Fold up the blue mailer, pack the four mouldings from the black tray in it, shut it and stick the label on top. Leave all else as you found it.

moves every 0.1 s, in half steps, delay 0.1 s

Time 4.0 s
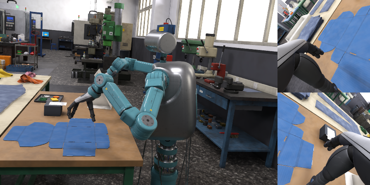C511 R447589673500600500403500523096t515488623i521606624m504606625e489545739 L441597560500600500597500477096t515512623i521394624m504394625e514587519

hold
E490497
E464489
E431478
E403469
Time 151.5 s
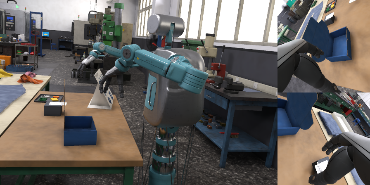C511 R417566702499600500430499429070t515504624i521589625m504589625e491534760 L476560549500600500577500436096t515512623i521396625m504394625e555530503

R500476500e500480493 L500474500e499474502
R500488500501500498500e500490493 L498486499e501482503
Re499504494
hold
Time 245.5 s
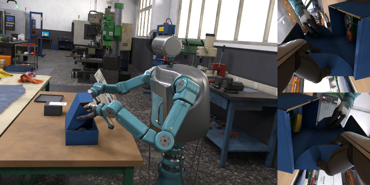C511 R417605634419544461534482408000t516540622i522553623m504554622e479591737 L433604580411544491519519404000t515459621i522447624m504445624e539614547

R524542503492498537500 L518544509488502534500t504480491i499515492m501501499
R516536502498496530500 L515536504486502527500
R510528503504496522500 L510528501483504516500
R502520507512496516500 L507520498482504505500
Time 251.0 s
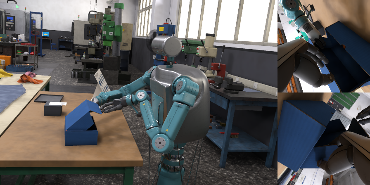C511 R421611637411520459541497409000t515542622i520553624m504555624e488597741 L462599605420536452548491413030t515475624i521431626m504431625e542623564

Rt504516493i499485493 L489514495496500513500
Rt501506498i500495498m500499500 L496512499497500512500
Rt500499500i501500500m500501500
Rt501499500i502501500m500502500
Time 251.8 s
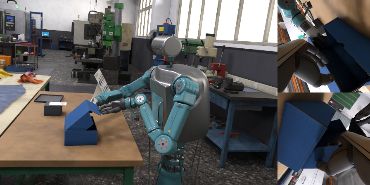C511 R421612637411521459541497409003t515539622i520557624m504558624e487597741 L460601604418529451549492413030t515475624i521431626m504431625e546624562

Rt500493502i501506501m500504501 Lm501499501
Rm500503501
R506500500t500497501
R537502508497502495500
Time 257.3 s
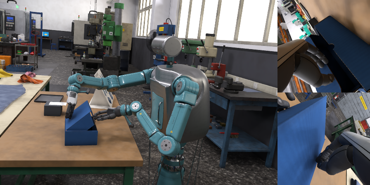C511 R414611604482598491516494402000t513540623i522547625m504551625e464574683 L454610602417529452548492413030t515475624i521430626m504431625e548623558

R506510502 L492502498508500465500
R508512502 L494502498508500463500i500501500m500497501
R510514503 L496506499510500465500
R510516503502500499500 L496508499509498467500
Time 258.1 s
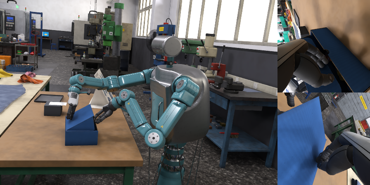C511 R415612605481598491516494401000t513540623i522547625m504551625e463575685 L454614602440568458542482411030t515475624i521431625m504431625e531617562

R510522503 L502504501503500488500
R510524503i501504501 L502502501502500492500
R507522504 L500500500501500496500m499499500
hold
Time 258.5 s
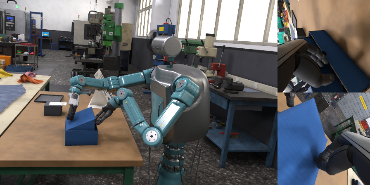C511 R416613605481598491516494401000t513540623i522546624m504551625e464576686 L454615602446574459541480411031t515475624i521431625m505429626e528615560

R505520504 L498500499i501499500m499500500
hold
Lm499501500
Rt501502499
R509522505 Lm499501500
R511522505 L510496501502500501500m499501500
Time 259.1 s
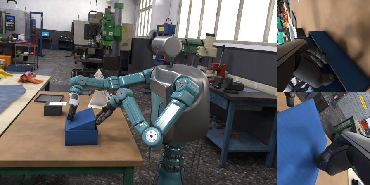C511 R416614605481598491516494401000t512539623i522546624m504551625e464576686 L455615603446574460540480411030t515475624i521431625m504429625e528615560

R511522505 L537492502504504501500m499501500
R515508506502500499500i502506502 L549486497508504500500m500501500
R525480507 L544482485515500498500t500493499i500505499m501502499
R542460512i501505501 L530478473523494494500t501484496i499511497m501505498
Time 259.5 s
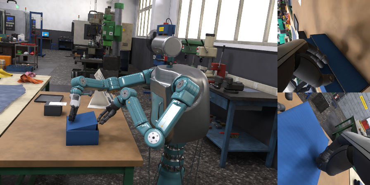C511 R419615606482598492516494401000t512539622i522547624m504551625e464578688 L461614603445575463538483409030t515475624i521431625m503431625e532617559

R563458518 L520474460528488489500t500500501i500501500m500502500
R579474520t502511496i500497498m500496498 L512472451531486486500t500500501i500500501
R579490520t501506498i500501499m500498499 L506472448531486486500t501493498i500504499m500503499
R564506516t501501500i501504501m500499500 L506474448531484486500t500503501i500499501m500500501
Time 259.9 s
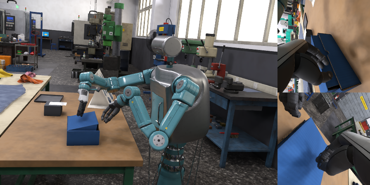C511 R431607609481598492516495401000t513541622i522547625m504551625e463579698 L466609596453585475544498410021t515470624i521435625m504434625e535617555

R538522511m500501500 L506474448531484486500i500497501m500499501
R519532505m501500500 L505480460524488488500t499508502
R510538501m500499500 L502490480
R508540502m500499500
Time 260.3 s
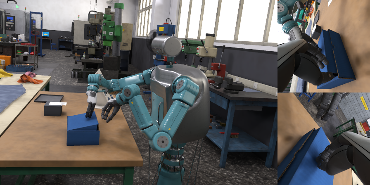C511 R440610611482598492516495401000t512540622i522547625m504551625e465583703 L468604586463592490553513416023t515472625i521434626m504434625e537616552

R508540502
R506528502
R502514501
hold
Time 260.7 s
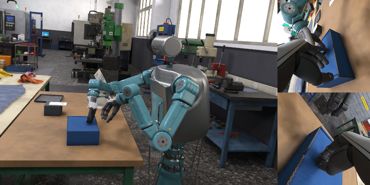C511 R442617612482598492516495401000t512540622i522547625m504551625e467587704 L468603585464593491554513417024t515473625i521434626m504434625e537616552

hold
R499472502i500504501 L460500507507504498500t500494500i500506500m500505500
R499442504502500501500i501505501e485466500 L421498513514510496500
R491438516505494505500t501497501i501507502m500504500 L404496516516512494500t500494500i500506500m500506500
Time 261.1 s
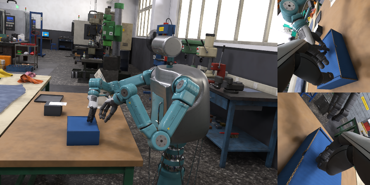C511 R442616612482598492516495401000t512540622i522548625m504551625e466586704 L465603586464593493553514417022t515472625i521435626m504434626e535615552

R486458534508486509500t501490501i501515502m500511501 L404496516518510497500t500495500i500506500m500506500
R477476552513478512500t501485501i501519502m500512500 L404496516518510497500t500495500i500506500m500506500e443458511
R471490567517472515500i501516501m500511500 L403496518516512496500t500495500i500507500m500506500e443446496
R467496572518470518500i499509499 L404496516516512496500t500495500i500507500m500506500e443438494
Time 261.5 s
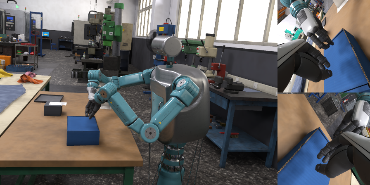C511 R438606620475597497528504404017t513529624i523563627m504561625e464579707 L442603590469595509546523414005t515464625i521444626m504443626e522608556

R467498572518470518500t501498500 L410498516515510498500t500495500m500506500e447438497
R469498572520472518500i499500499 L443498509511504499500t500497499i500504499m500502499e467458499
R471498573520472518500t501501501m500501500 L479498502t501487495i499509496m500505497
R469496572518470518500i499499500 L498500499501500502500t502479491i498514493m501507496
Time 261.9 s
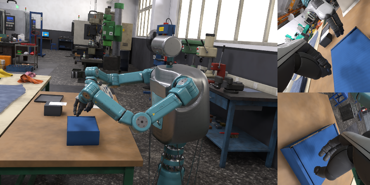C511 R431605636463593503546521414026t514526624i522568626m504566625e463575715 L427602593472594519542530414000t515460625i521449626m504449625e511596555

R469498572518470518500 Lt502484494i499511495m500505498
R469500574520470518500t501501500i499499499 Lt501494498i501505498m500501500
R469500574520470518500 Lt501499500i502502500m500499501
R469498574520472518500 Lt501499499
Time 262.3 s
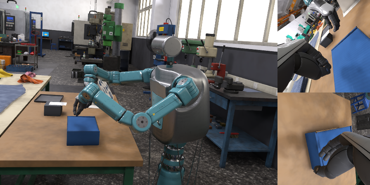C511 R425605650451587505558536427025t515527624i521567626m504566625e465571722 L427602593471594519542530414000t514457624i521449625m504451624e511596555

R469498574518472518500
R471500573518470518500
R469500572519470520500
R469498574519470520500
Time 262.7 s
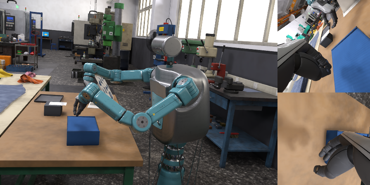C511 R417604668438578503567555450024t515527624i521566625m504566625e467569730 L427602593471594519542530414000t515459624i522449626m504450625e511596555

R469498574518472518500
R468500576518472518500e520484541
R468500576520470518500
R468498576520470518500
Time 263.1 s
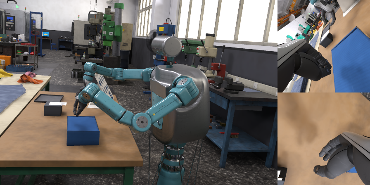C511 R409604684427569499567570473024t515527624i521566625m504566625e471566738 L427602593471594519542530414000t515459623i522449626m504450625e511596555

R469500574518472518500
R469504572518472518500
R468510568516474517500
R465520559515476515500
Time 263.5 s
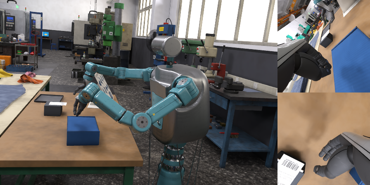C511 R402604699420560491560580497024t515527624i521566625m504566625e476565746 L427602593471594519542530414000t515459623i522449626m504450625e511596555

R462534545511480512500
R457560525508488509500
R460576507
R476554497
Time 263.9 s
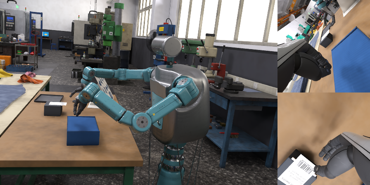C511 R394613707418555485554584510024t515527624i521567625m504566625e478567749 L427602593471594519542530414000t515459623i522449626m504450625e511596555

R490520497
hold
hold
Li499503499
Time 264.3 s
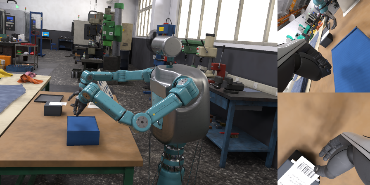C511 R392618707417554485554584510024t515527624i521567625m504567625e477570746 L427602593471594519542530414000t515459623i522449626m504450625e511596555

hold
R501498498
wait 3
R481510503
R460520503 Li500502499
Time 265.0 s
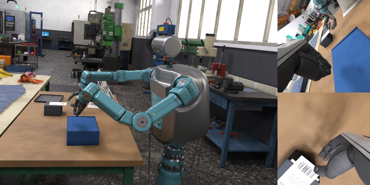C511 R391618707417554485554584510024t515527624i521567625m504567625e477570746 L427602593471594519542530414000t515459624i521449626m504450625e511596555

R456520500
R466512496
R482504497
R494500498
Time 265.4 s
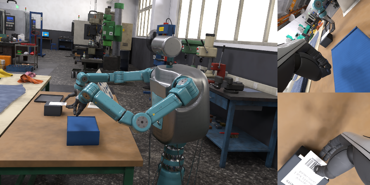C511 R383621707418555485554584509024t515527624i521567625m504567625e473571740 L427602593471594519542530414000t515459623i522449626m504450625e511596555

hold
Rt500502500i500499500m500497500
Rt500504500i500497500m500495500
Rt500504500m500495500
Rt500504500i500496500m500495500
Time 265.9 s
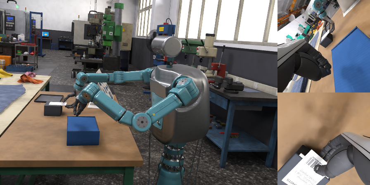C511 R383621706417554485554584510019t515530624i521565625m504563625e472571739 L427602593471594519542530414000t515459623i522449626m504450625e511596555

Rt500504500i500496500m500495500
Rt500504500i500496500m500495500
Rt500504500i500496500m500495500
Rt500504500i500496500m500495500
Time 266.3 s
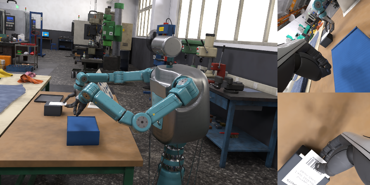C511 R383621707417554485554584510009t516534624i521560625m504557625e472571739 L427602593471594519542530414000t515459623i522449626m504450625e511596555

Rt500504500i500496500m500495500
Rt500504500i500496500m500496500
Rt500504500i500496500
Rt500499500i500496500
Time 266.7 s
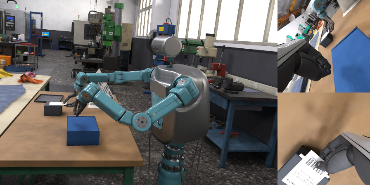C511 R383621707417554485554584510002t516537625i521556625m504553626e472571739 L427602593471594519542530414000t515459623i522449626m504450625e511596555

Rt500501499
Rt500506498i500498499m500497498
Rt501512496i500496498m500496498
Rt501515495i499494497m500495497
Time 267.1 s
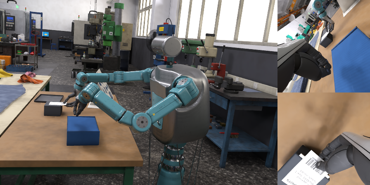C511 R383621707417554485553584510000t515538624i521552625m504552626e472571739 L427602593471594519542530414000t515459623i522449626m504450625e511596555

hold
R500502500
hold
hold
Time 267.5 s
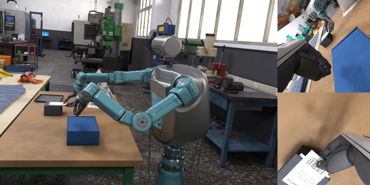C511 R383621707417554485553584510000t515540624i520552624m504552625e472571739 L427602593471594519542530414000t515459623i522449626m504450625e511596555

R506486502
R512466501
R518440503500500500500
R518420501499498502500e507466521
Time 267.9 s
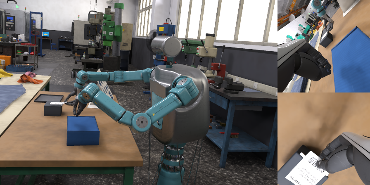C511 R384618707417555485554584510000t515541624i520552624m504551625e473570740 L427602593471594519542530414000t515459623i522449626m504450625e511596555

R522420490e506464516
R529426473
R535438452499498502500
R539452436
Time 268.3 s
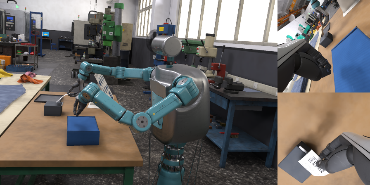C511 R390600703417553484552585510000t515541624i520552624m504551625e474564744 L427602593471594519542530414000t515459623i522449626m504450625e511596555

R545470421499498502500
R550480410
R552486405500498500500
R553486403500498500500
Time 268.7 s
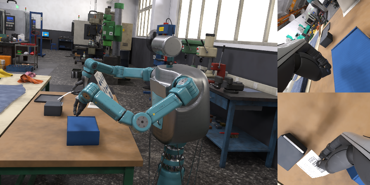C511 R400594686416552483551585511000t515541624i520552624m504551625e472562741 L427602593471594519542530414000t515459623i522449626m504450625e511596555

R552490405499498502500
R552494405499498502500
R552500405e474498445
R552504405498498499500t500511496
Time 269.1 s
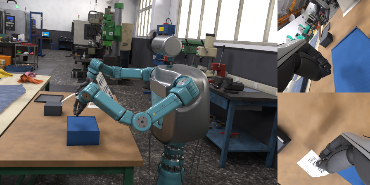C511 R411592665416551482550586511000t515541624i520552624m504551625e467563731 L427602593471594519542530414000t515459623i522449626m504450625e511596555

R552508405499496502500
R552510405
R552514405
R552514405498498499500
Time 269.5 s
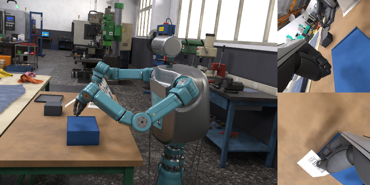C511 R422593645416550481549587512000t515541624i520552624m504551625e462564717 L427602593471594519542530414000t515459623i522449626m504450625e511596555

R554518405
R553522407499498502500
R553530409499496502500
R550534419
